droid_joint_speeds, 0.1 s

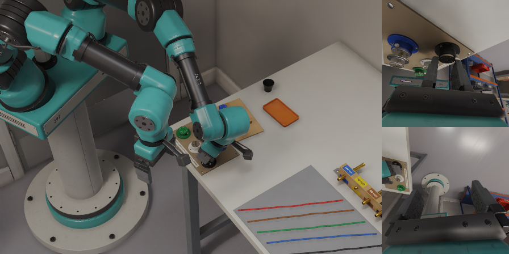R joints -4 33 84 -22 66 13, 675 -320 257, 0 0 -100, 0 -100 0, 94. L joints -25 72 58 -3 79 34, 670 -81 39, -42 -6 -91, 7 -100 3, 28. Camera 1308 -1092 1499, -37 55 -75, 85 53 -3

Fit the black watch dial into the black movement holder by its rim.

[0.00, 0.00, 0.00, 0.00, 0.00, 0.00, 0.00, 0.00, 0.00, 0.00, 0.00, 0.00, 0.00, 0.55]
